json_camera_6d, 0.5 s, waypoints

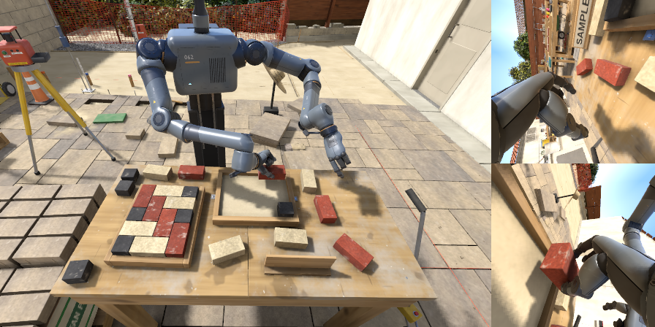R 113 26 951, 65 55 53, 10 -75 65, 32, tips 17 14 124, 26 79 125, 6 45 64, -13 42 57. L 381 11 868, 63 65 43, 19 -66 73, 50, tips 17 -1 123, 28 -91 125, 6 -44 75, -13 -40 67. Base. Camera 759, 4 -73 -68
{"right": {"position": [0.113, 0.026, 0.951], "rotation": [-0.750, 0.372, 0.547, 0.103, -0.751, 0.652], "gripper": 0.032, "thumb": [0.017, 0.014, 0.124], "index": [0.026, 0.079, 0.125], "middle": [0.006, 0.045, 0.064], "ring": [-0.013, 0.042, 0.057]}, "left": {"position": [0.381, 0.011, 0.868], "rotation": [-0.755, 0.379, 0.536, 0.186, -0.660, 0.728], "gripper": 0.050, "thumb": [0.017, -0.001, 0.123], "index": [0.028, -0.091, 0.125], "middle": [0.006, -0.044, 0.075], "ring": [-0.013, -0.040, 0.067]}, "base": [0.000, 0.000, 0.000]}

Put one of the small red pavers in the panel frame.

{"right": {"position": [0.125, 0.031, 0.960], "rotation": [-0.753, 0.383, 0.535, 0.086, -0.748, 0.658], "gripper": 0.017, "thumb": [0.022, 0.050, 0.114], "index": [0.023, 0.044, 0.114], "middle": [0.006, 0.045, 0.064], "ring": [-0.013, 0.042, 0.057]}, "left": {"position": [0.380, 0.010, 0.867], "rotation": [-0.754, 0.381, 0.535, 0.185, -0.659, 0.729], "gripper": 0.050, "thumb": [0.016, 0.000, 0.123], "index": [0.028, -0.092, 0.125], "middle": [0.006, -0.044, 0.075], "ring": [-0.013, -0.041, 0.066]}, "base": [0.000, 0.000, 0.000]}
